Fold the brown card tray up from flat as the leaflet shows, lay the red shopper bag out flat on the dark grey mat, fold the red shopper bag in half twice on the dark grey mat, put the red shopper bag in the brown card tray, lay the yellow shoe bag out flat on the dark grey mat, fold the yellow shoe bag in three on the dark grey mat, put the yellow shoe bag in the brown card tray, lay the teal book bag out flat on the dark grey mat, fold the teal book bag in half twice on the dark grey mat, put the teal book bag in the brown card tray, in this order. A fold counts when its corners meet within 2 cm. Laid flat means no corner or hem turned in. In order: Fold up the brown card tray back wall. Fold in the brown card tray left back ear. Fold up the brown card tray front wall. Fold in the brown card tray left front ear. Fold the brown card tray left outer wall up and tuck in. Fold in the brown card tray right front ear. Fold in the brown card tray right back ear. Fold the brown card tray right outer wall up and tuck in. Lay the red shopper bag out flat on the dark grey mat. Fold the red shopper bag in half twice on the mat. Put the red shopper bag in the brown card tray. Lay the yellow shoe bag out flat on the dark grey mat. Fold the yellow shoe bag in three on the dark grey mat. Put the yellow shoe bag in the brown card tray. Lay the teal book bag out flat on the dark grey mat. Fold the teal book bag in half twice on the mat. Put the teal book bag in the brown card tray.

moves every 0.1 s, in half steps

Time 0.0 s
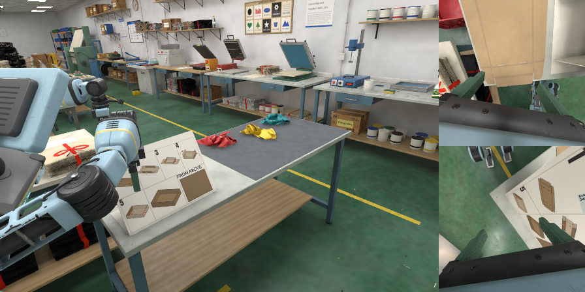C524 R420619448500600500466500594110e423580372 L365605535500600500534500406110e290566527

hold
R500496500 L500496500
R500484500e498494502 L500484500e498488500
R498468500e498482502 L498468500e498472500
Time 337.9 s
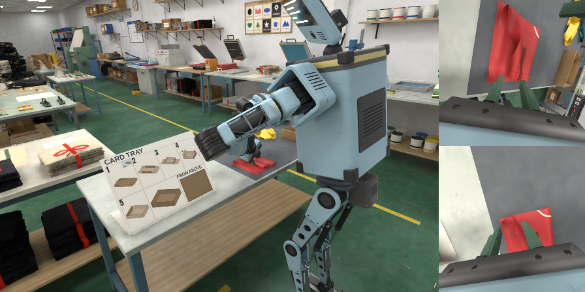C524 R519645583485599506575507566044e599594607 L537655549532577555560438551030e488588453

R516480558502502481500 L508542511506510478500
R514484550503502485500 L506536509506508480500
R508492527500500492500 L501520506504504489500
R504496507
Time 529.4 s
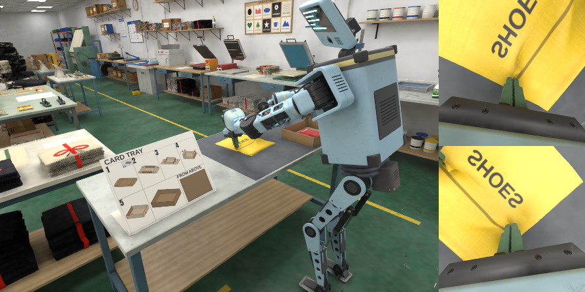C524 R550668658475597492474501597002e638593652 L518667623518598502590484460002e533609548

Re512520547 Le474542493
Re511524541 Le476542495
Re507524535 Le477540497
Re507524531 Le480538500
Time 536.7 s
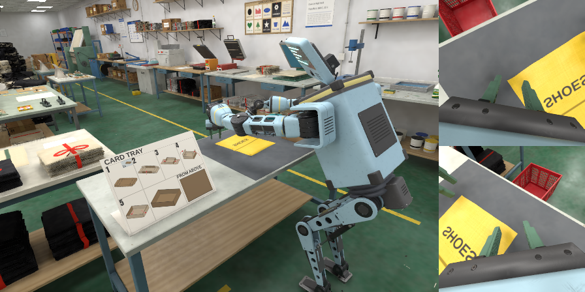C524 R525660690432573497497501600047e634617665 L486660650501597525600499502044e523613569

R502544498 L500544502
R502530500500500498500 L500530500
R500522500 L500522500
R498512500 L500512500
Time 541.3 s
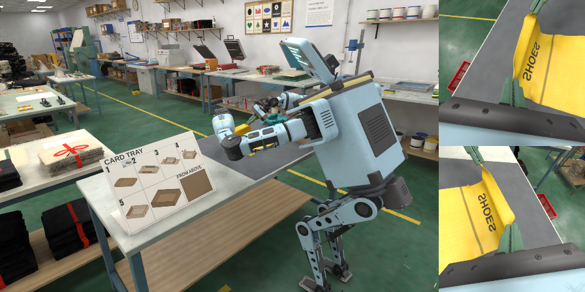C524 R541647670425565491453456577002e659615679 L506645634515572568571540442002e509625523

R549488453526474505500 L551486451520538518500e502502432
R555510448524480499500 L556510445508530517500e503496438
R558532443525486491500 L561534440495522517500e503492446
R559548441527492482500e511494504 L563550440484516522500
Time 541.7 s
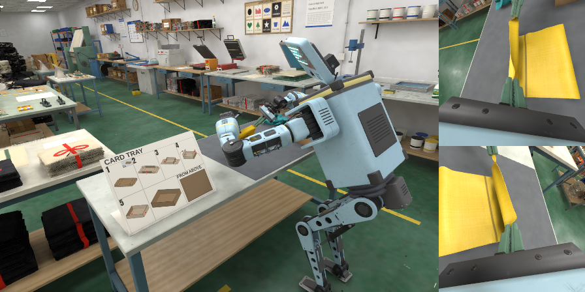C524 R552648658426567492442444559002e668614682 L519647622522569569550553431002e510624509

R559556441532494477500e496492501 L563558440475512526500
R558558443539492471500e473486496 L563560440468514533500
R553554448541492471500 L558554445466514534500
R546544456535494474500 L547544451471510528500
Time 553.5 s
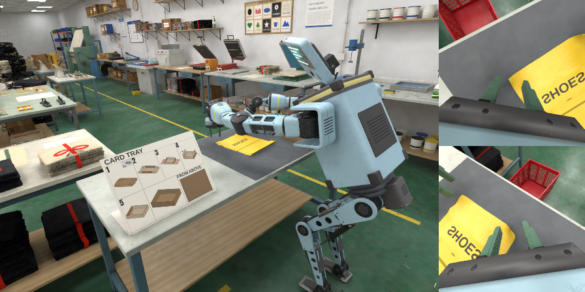C524 R524657689436577499498500600044e632613664 L486657650500597525600499500044e523611569

hold
R500502500
hold
hold
hold
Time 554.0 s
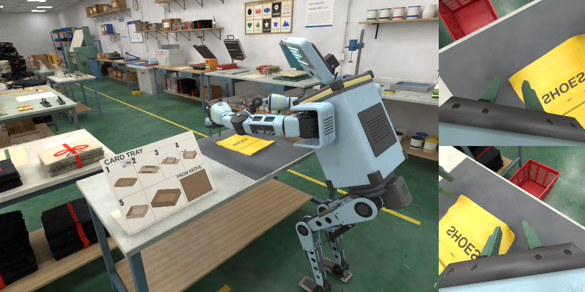C524 R524657689436577499498500600044e632613664 L486657650500597525600499500044e523611569

R502526500496500501503 L500526502510498498503
R504552501494500501500 L498548502518498496500
R504556499 L498554500513500495500
R500540500498500500500 L498540502
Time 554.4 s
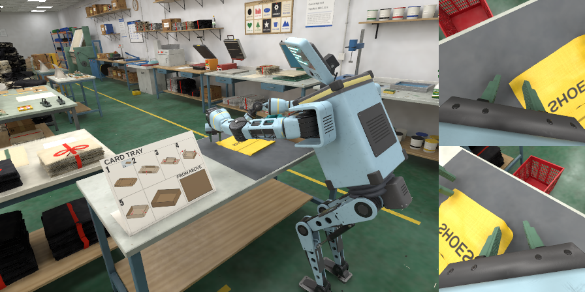C524 R525666689436577497498503600047e632618663 L485666651503594533600497501047e521617564

R502528500 L502530502
R502520500 L502520500
R500510500 L500510500
hold
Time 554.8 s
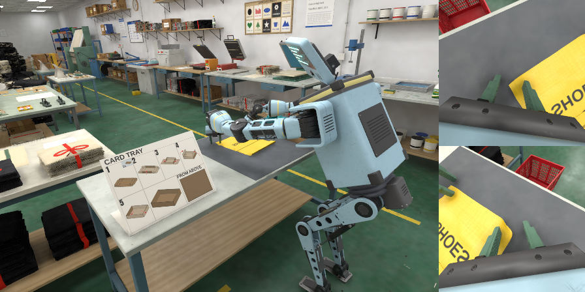C524 R525669689435576497498503600047e632620662 L486669651502594534600497501047e522619565

hold
R500510498500500498495 L504510499500500498495
R501510494498500498487 L508510500500500498487
R500510490 L512510500
R500510492498500498491 L513510501500500498491
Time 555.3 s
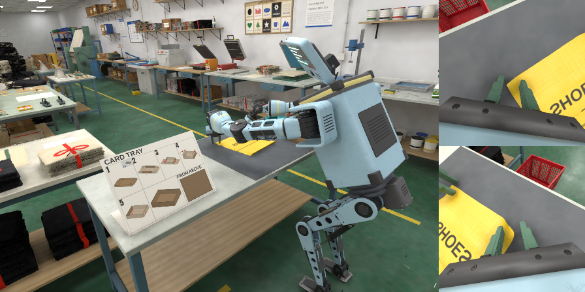C524 R525669688435576496498503600034e632620662 L487669651502594534600497501033e521620563

R500510488496500499500 L513510501499500496500
R500510490496500499492 L508510500499500496490
R499510486495500497500 L513510501499500496490
R500510488495500497492 L508510500499500496493
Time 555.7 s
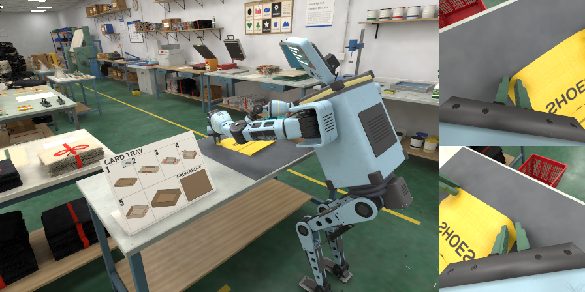C524 R525669686435576495499506600017e633620663 L489669651504594535600495501014e521620563

R499510486493498497492 L512510500499500494493
R500510492496500499495 L508510500499500494500
R500510490 L508510500
R500510492 L508510500497500496495
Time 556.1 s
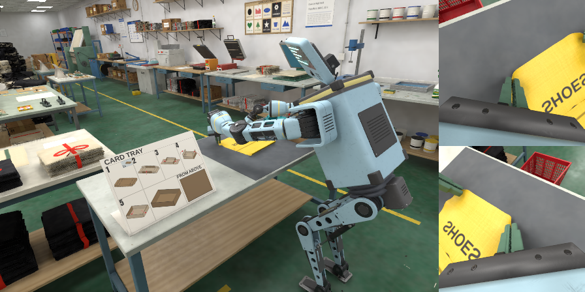C524 R525669684435576493498508600002e633621663 L491669651507594535600492501005e521621563

hold
R501508496 L500506500498500500500
R501492496502500498500 L500490500498500502500e494490491
R500472498504500497500 L500472500499500506500
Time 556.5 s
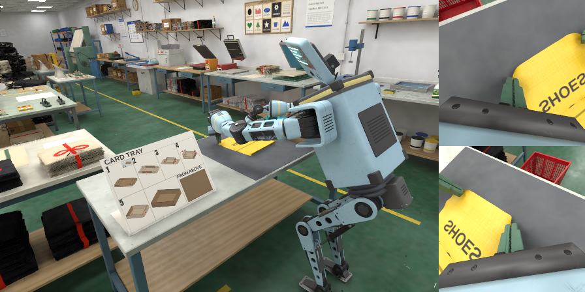C524 R525669683436576493498508600002e634621664 L491668651508594534600492501002e521620563

R500456502506500499500 L500458498501500506500
R502454500508500500500 L500456498501500506500
R502474500 L498474498499500504500
hold
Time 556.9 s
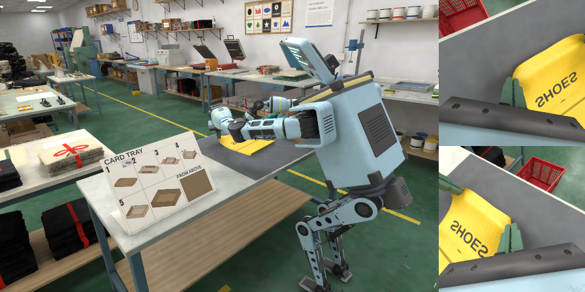C524 R525660683436577496498503600002e635616666 L491660651504594534600496501002e519617561

hold
hold
L500500500
R507496496507492503500 L505496493507512505500
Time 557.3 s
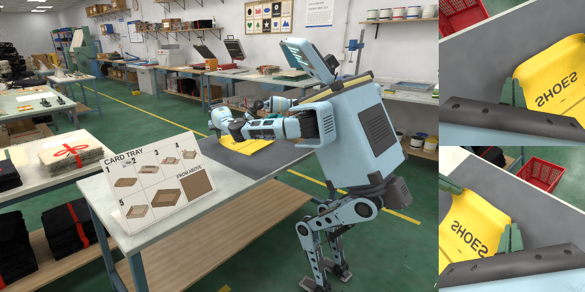C524 R525660683436576496498503600002e635616666 L492660651504594534600496500002e519617561

R518490488520478508500 L514488481521530514500
R528484480527468513500 L522482469531544520500
R534482475529464512500 L525480464531550520500
R535482474529464512500 L527478464531550520500
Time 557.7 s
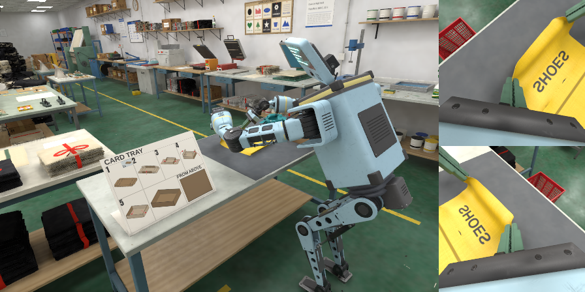C524 R531657678430571495475482595002e645618672 L496656645505585553594514469002e513623544

R537480472529464512500 L531476463533548522500
R540476467531464512500 L536474458533550522500
R545472460531464512500e554488525 L544470454531550522500e493508416
R548474455529466512500 L547470451529548521500e495502419
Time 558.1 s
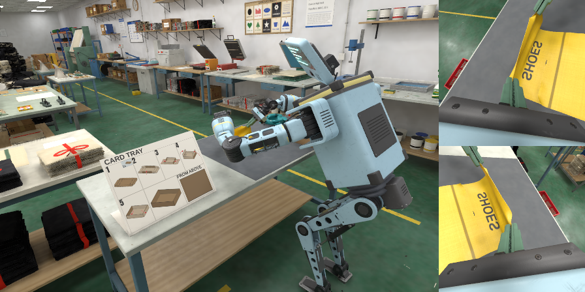C524 R540651670425566492455459579002e657617678 L505650635514572568573539444002e510627526

R548478453526470509500 L549476451526544519500
R551492451525474503500 L553490448516536517500
R556510445526480497500 L559508441506528517500
R561526440527486490500 L565526438494520520500
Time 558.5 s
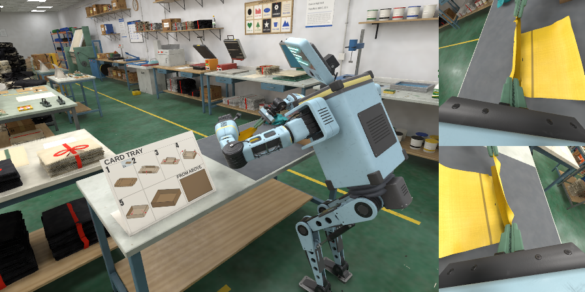C524 R550651661425566491444445563002e667616681 L515649625522567571554552434002e511627511

R561538440529492482500 L566540435482516522500
R561546440534494475500 L567546437473514528500
R558546443541492471500e471482496 L563548440466514534500
R553542448541492471500e460480494 L556542445466512534500
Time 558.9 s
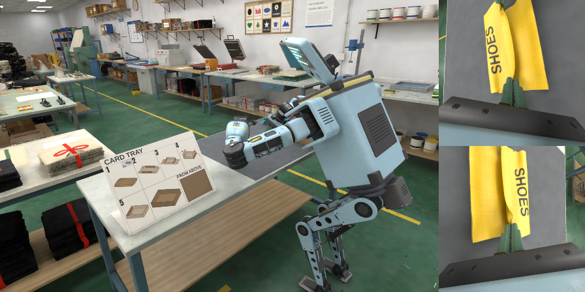C524 R564661646439579507429442541002e666614681 L531659610511584553533547418002e511625506

R546534458534494477500e459488490 L547534451473510526500
R539528463525496483500e465494491 L539528459478508521500
R534522468520498486500 L534524466483506516500
R526516478512500489500 L525518474488504511500
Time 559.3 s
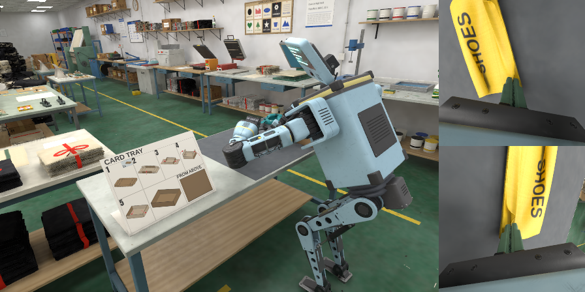C524 R573666638449584520421445528002e658613679 L539665602500592540522539411002e510626509

R512508491505500495500 L512508487
hold
R500500500
hold
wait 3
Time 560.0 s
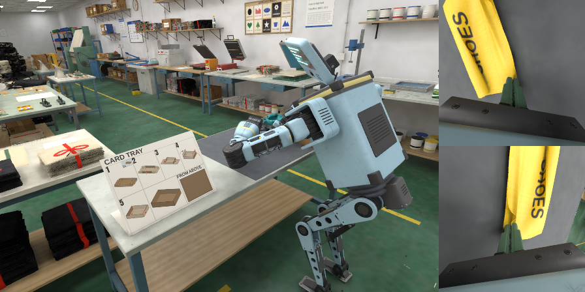C524 R574667637450584521421446528002e657613679 L540666601499592539521538410002e511627510

R500500502500500500510 L500500498498502500510
R500498500500500500513 L500498498498502500513
R500498500
R502496498500500500503 L500496500500500500503
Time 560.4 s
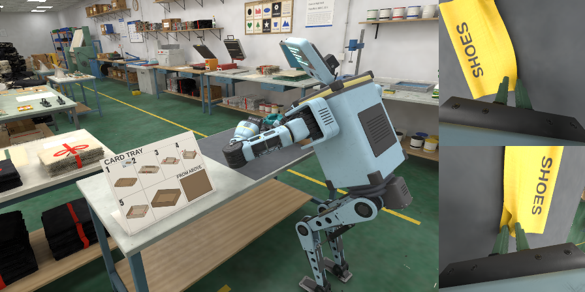C524 R574667637450584521421446528015e657613679 L540665601499593538521537409015e510626510

R513492495 L503492487
R525486493500500498506 L509484474500500498506
R527476492496502491500 L509476474494498499500
R521468494492502483510 L506468478487498499510
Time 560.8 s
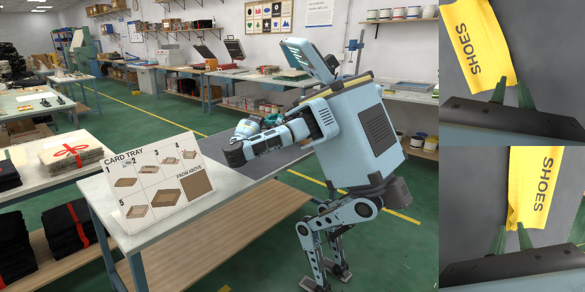C524 R579662636454587520419450529031e659611680 L541661596499594535522534409031e510624507

R514462497489502476500 L502460489483498497500
R506458499486504472510 L499456496477498499510e488476550
R504454497485504468500 L498452500475498499500
R504456497486504470500 L498454498477500499500
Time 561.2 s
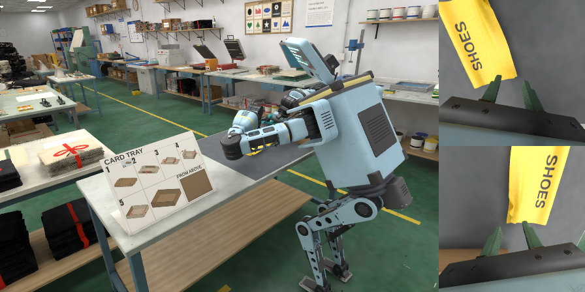C524 R580653635474596512411472535044e655603679 L541651595500598519523519405044e508619517

R502472498490502482500 L500472498485500499500
R502490498
hold
hold
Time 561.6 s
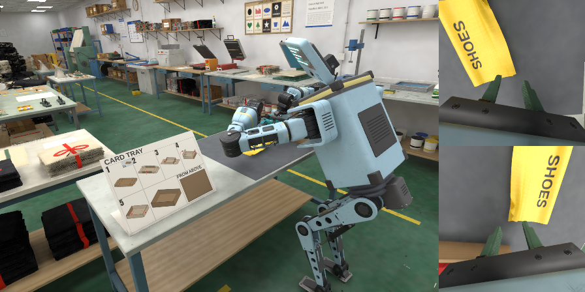C524 R581650635479597509410478537044e653600678 L541649595500599515523515404044e508618521

R469532508496480482469
R444562516491460467460
R450568514492462469462
R475558509494474479500
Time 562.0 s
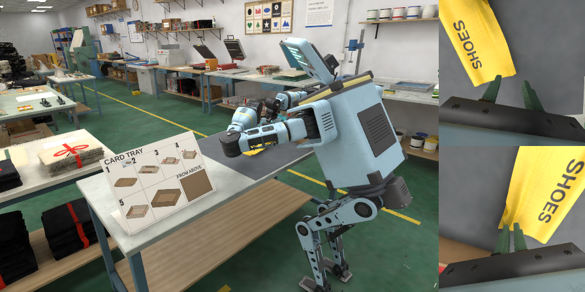C524 R571662638498600501401498515002e643604673 L541649595500599515523515404044e508618521

R500544502496486491500 L502498500
R516534499500496498500
R522522499
R522514497
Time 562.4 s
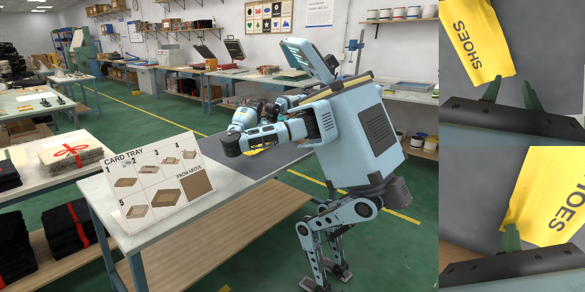C524 R575669637500600500401500512000e643608673 L541649595500599515523515404044e508618521

R520510498
R520506496
R518502496
R516498499
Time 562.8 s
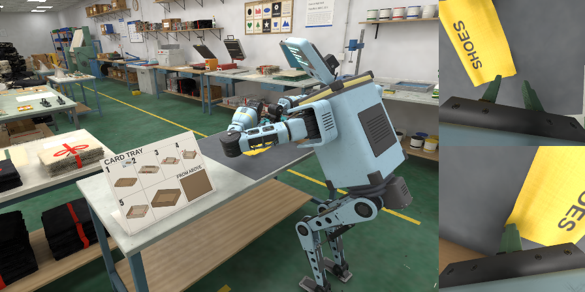C524 R579670637500600500401500512000e646609674 L541649595500599515523515404044e508618521

R510476500
R502452500
R500444500
R500446500e500466502
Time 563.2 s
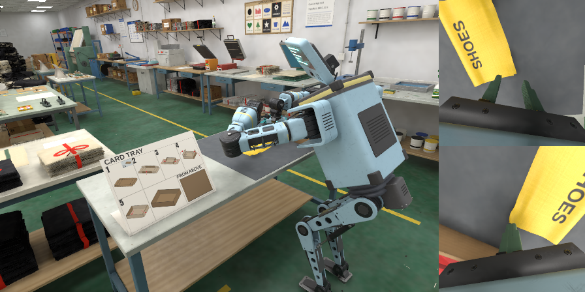C524 R580661637500600500401500512000e647605675 L541649595500599515523515404044e508618521

R500468500
R500488500
hold
hold
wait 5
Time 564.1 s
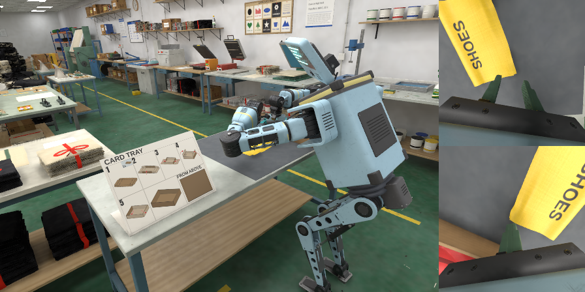C524 R580657637500600500401500512000e647602675 L541649595500599515523515404044e508618521

R471498518496518501514 L477506529497484496503
R443496538493536504527 L455510558496470491505
R430498547491542504500 L447514570494466489500
R431498549493544504526 L447514570494464489503
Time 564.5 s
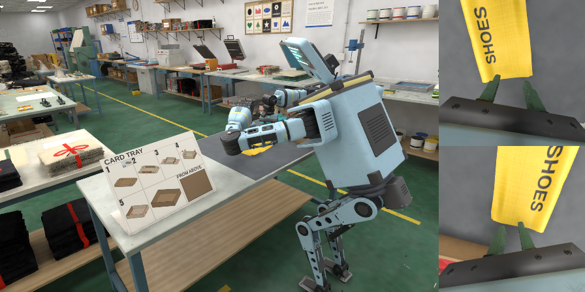C524 R568656645498600495407500537034e644603673 L532651607504599512544509411052e508619528

R432496547493544506500 L447514568494464489500
R434494546493544506513 L446512566496464491500
R432496547493544506500 L447514568496464491500
R436498544493540506500 L452512565496466491500
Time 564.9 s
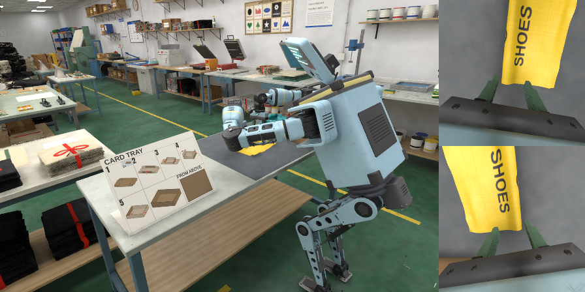C524 R555656654493599491422500562054e636604668 L522653620509599510564502423052e511620540

R461498527496524503500 L471508539497480495500
R488498509 L490502512500494500503
R500498500500502502500
hold
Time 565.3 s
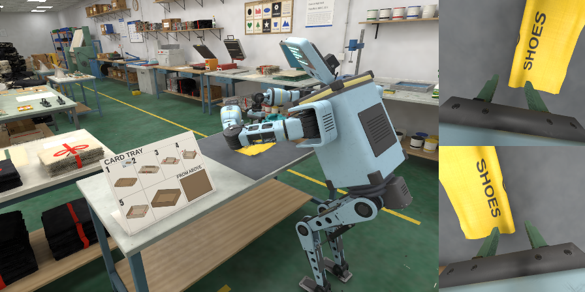C524 R550655657490599490429500571054e633604666 L518654625510599509571499429055e512620545

hold
hold
hold
R505532495497498496504 L505532495497498496503
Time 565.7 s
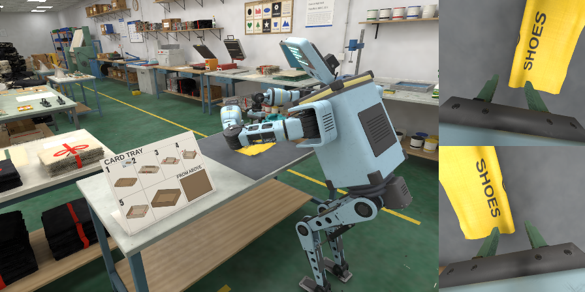C524 R550656657490599490429500571054e633604666 L518655625510599510571499429055e512620545

R508564490494498493500 L511564492494496493500e504526491
R507570492 L507570492495498495500e505524493
R502550498498500498500 L502550498498500498500
R502534500 L502534498
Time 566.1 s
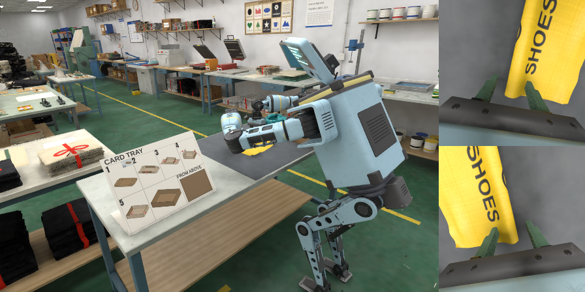C524 R552669656494599487429505570058e632610665 L520668624513599506572495431058e513625544

R502524500 L502522500
L500512500
R500508500
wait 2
R504508497500500498495 L503508495498500498495
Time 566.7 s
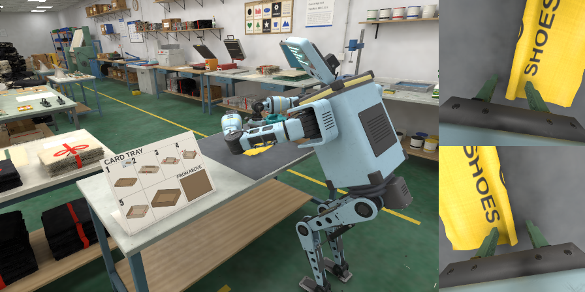C524 R552670656493599487429504570057e633612665 L520669624513599507572496431058e514626543

R507510492498500498485 L509510492497500496485
R510510490497500496500 L512510489
R510510490497500496489 L512510489495500495488
R512510487495500495500 L512510487
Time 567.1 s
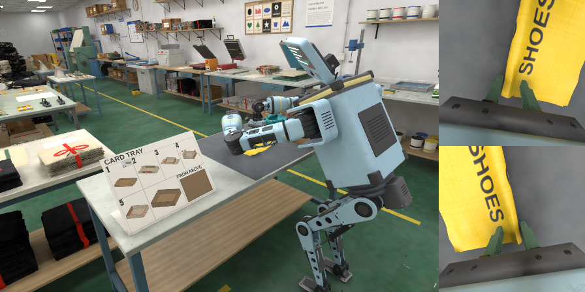C524 R553670655495599486429506570033e633612665 L521669622514599506572494431033e513626543

R512510489495500497488 L512510489495500495490
R514510487 L514510487495500495490
R514510487499500496490 L512510487497500496490
R512510487499500496490 L514510487498502498490
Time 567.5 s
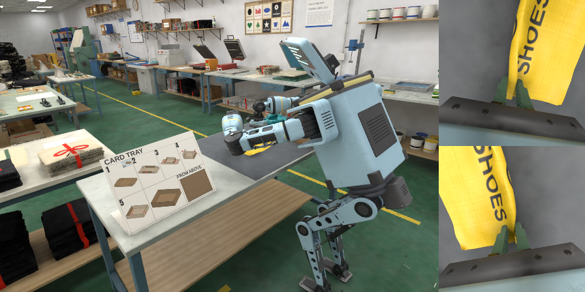C524 R555670653496599485429508570015e634612666 L523669620516599505572492431016e513626541

R510512490498500498493 L512512489498502498492
R510512490498498498493 L512512489498500498492
R511512492500498498495 L510512490
R509512494500500498500 L508512490
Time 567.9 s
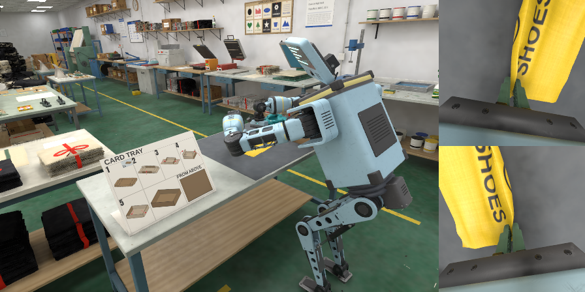C524 R556670651496599484429508570005e635612667 L524669620515599505572492431009e513627540

R507510494 L507510492
R505496495502500500500 L505498493498500500500
R505482497502500502500 L503484495500500502500
R502470500505500503490 L501472496503500504500
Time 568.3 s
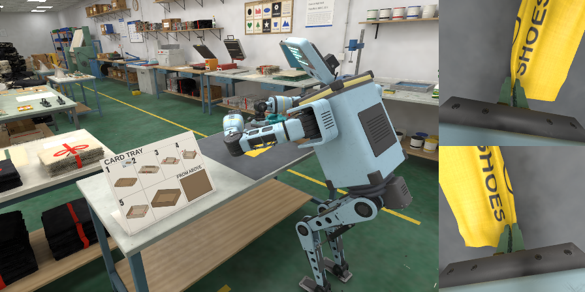C524 R557668651495599485429507570004e637611668 L525667619515599505572493431006e513626540

R500468500505500503500 L500468498505500503500
R500480500503500504500 L500480500503500504495
R500494500
hold
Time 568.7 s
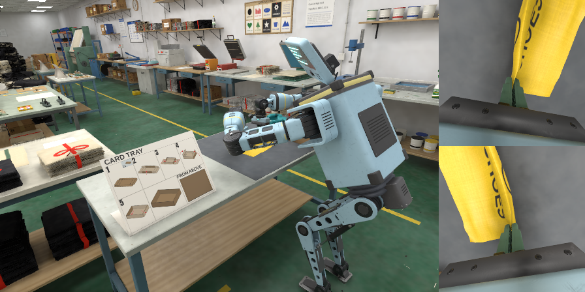C524 R557664651493599488429503570003e638609669 L525663618512599507572496431003e512625539

hold
hold
hold
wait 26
R513484485500504500500 L508482490502504500500
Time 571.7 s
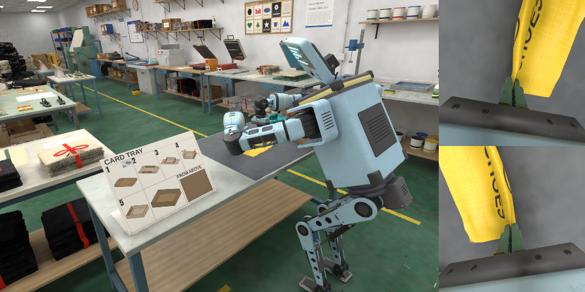C524 R557664650493599488429504570003e638609669 L525663618512599507572496430003e512625539

R526468470502508502500 L518466478502508502500
R530460465503508504500 L523460473502508502500
R530462465502508502500 L523464473502508502500
R530464465502508500500e515474511 L523464475502508502500
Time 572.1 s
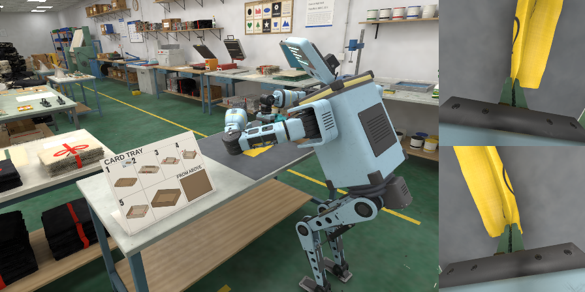C524 R564655643490599490433501574003e642605672 L530654613511599509567499426003e510622535

R528466468500508502500 L521466475500508502500e491480488
R518478480 L513478485
hold
R498500498500500498500
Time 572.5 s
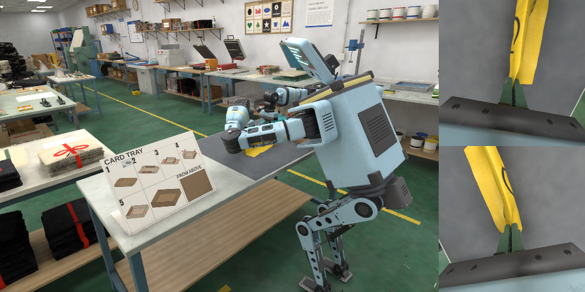C524 R567652639489599491435500576003e644602674 L532650610511599508565499424003e509620534

hold
R500500500
hold
R500494500e502498500 L500494500e502500500
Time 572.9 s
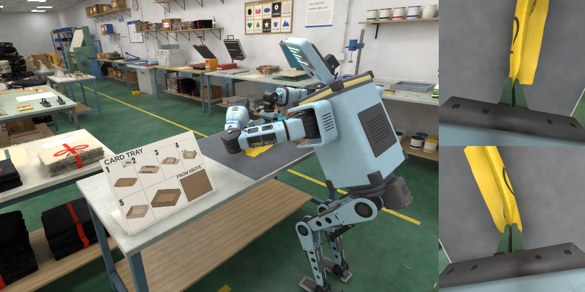C524 R567652639490599491435500576003e644602674 L532650610511599508565499424003e509620534

R500482500e502490498 L500482500e506496501
R498468500502500502500e501478496 L500466500e509484502
R498458500e503466493 L500456500502500502500e509472502
R500446500e503458493 L500448500e509464502
